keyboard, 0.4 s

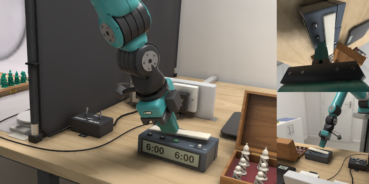R 81 259 668, 41 86 30, 36 -45 82, 0. Camera 344, 1 26 97, 100 -4 0

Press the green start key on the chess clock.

> d17 r8 s22
